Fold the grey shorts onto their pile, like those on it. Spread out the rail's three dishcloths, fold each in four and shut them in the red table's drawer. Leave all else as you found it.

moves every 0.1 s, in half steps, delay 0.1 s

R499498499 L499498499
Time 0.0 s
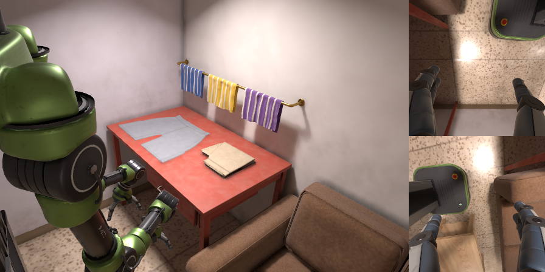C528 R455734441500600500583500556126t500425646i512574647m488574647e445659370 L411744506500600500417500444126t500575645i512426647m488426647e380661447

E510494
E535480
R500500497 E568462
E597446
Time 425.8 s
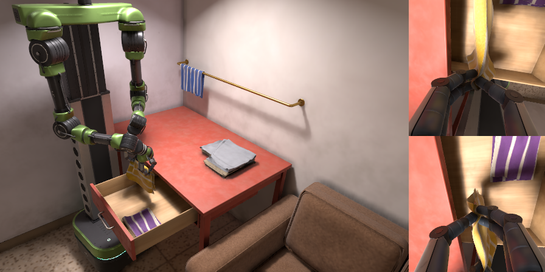C528 R432725562509599508424512436000t500493642i512508645m488509645e331664570 L407725591510599509425513435000t500505641i512492645m488492644e398659682

R511534511510502487500 L516534515508504489500
R513536513510502487500 L514534514508502489500
R513536513508502489500 L514536514508502489500
R514536511508502489500 L514536514508502489500
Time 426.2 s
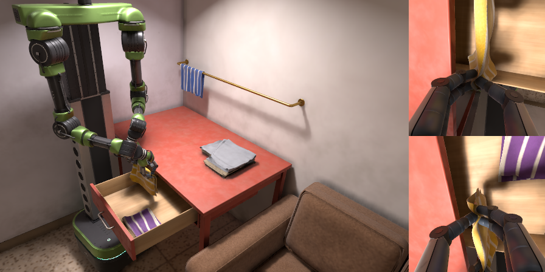C528 R435731564516598514425522438000t500493642i512508645m488509645e331664570 L410731594517598514425522438000t500505641i512492645m488492644e398659681

R514538511508502489500 L514538514508502489500
R511540511510502490500 L511540514508500489500
R510542510510500490500 L510542513510500490500
R501542504506500491500 L503542506507500493500
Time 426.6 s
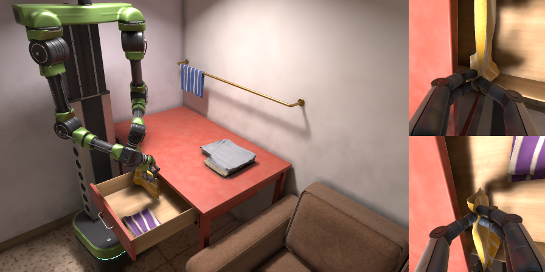C528 R437738567522596519426529440000t500493642i512508645m488509645e333664569 L413738596523595519426530440000t500505641i512492645m488492644e399660679

R493540496504500493500 L491542494506500494500
R479532485 L477534483
R469524475 L466524475
R459514468 L457512469
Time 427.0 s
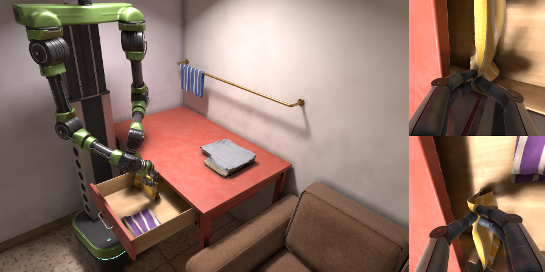C528 R436745565526594522427534441000t500493642i512508645m488509645e334664568 L411745595527594523427535441000t500505641i512492645m488492644e401661675

R455508463 L453508465
R452506463 L452506463
R453506462 L453506465
R456508465 L456508465499500501500
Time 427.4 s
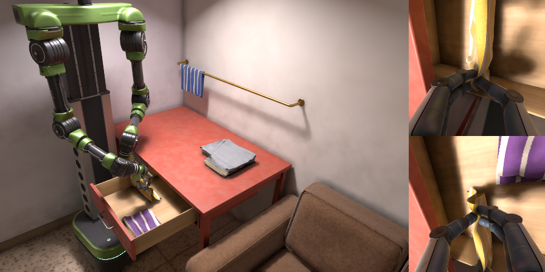C528 R428747559526594522427534441000t500493642i512508645m488509645e331664569 L403747588527594522427535441000t500505641i512492645m488492644e404662669

R457512466499500501500 L457512466
R459514468497500503500 L459514468497500503500
R462516470496500504500 L462514470496500504500
R473510479 L473510482
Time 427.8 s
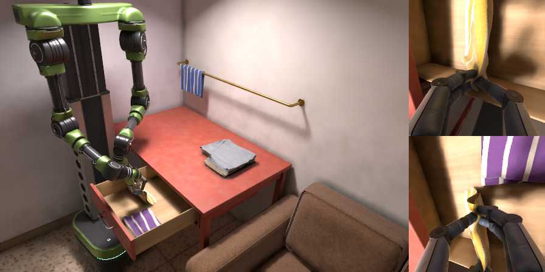C528 R421749553525594521427533441000t500493642i512508645m488509645e328664571 L396749582526594522427534440000t500505641i512492645m488492644e405663662

hold
R496500499
hold
hold
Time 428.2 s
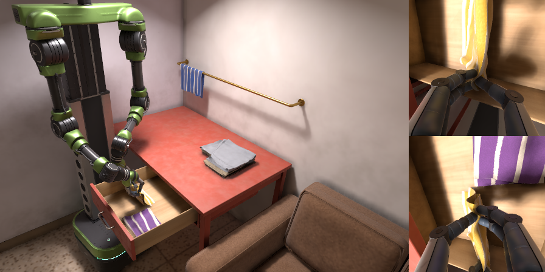C528 R418750551524595520426532440000t500493642i512508645m488509645e327664571 L394750580525595521427532440000t500505641i512492645m488492644e405663660

hold
R487506490499500501500 L486506492499500501500
R476514482497500506500 L474514480496500504500
R469520475496500507500 L466518475494500506500
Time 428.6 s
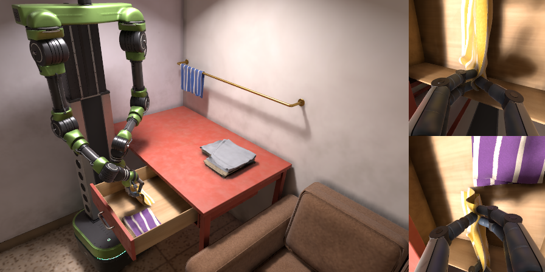C528 R417751550524595520426531440000t500493642i512508645m488509645e327664571 L393751580524595520427532440000t500505641i512492645m488492644e405663660

R469520475494500506500 L467520473493500507500
R470522476493500507500 L470522476493500510500
R470524479492500509500 L470524479493500510500
R473524479492500511500 L472524480492500511500
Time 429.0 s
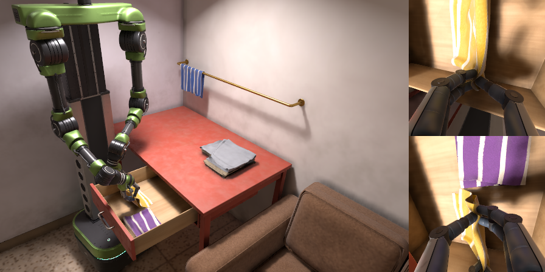C528 R411755545520597517425526439000t500493642i512508645m488509645e328664571 L387755575520597517425526439000t500505641i512492645m488492644e404664655

R473524479490500513500 L473526482490500510500
R474526480490500513500 L476526482489500511500
R476526482489500511500 L474526480489500511500
R479526482489500511500 L476526482490500513500
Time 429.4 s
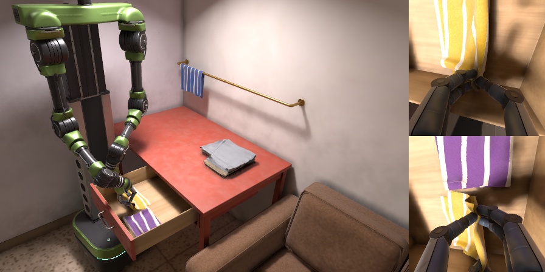C528 R407760541513599512424517438000t500494642i512508645m488509645e328664571 L382760571514598511424518438000t500505641i512492645m488492644e404664652

R479526482489500511500 L477528483490500513500
R480524486492500511500 L480526486490500513500
R483522489492500509500 L483522489490500510500
R487516493493500507500 L487516493493500507500
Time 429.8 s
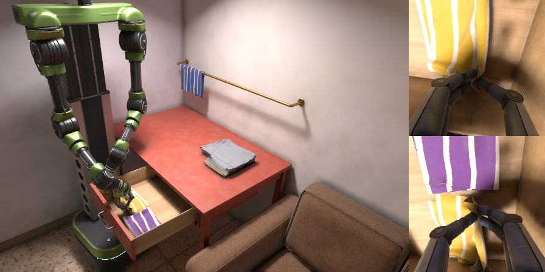C528 R403765538506600506423508437000t500494642i512508645m488509645e330664570 L378765567506600506423509437000t500505641i512492645m488492644e403664648

R491512494494500506500 L492512497494500506500
Lt500485492
hold
hold
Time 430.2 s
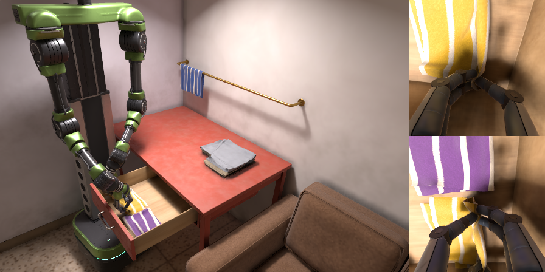C528 R401767537503600503423504437000t500494642i512508645m488509645e330664569 L377767566503600503423504437000t500505641i512492645m488492644e403664647

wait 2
R497502500 L497502500
R496504499499500501500 L496504499
R494510497497500503500 L494510497499500501500
R493512496 L493512496497500503500
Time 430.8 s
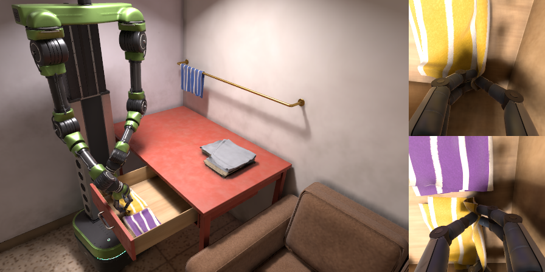C528 R401767537502600502423503437000t500494642i512508645m488509645e331664569 L377767566503600503423504437000t500505641i512492645m488492644e403664647

R493514496497500503500 L491514494496500504500
R493514496497500503500 L491514494
R493512496497500503500 L493514499497500503500
R494508497497500503500 L493510499
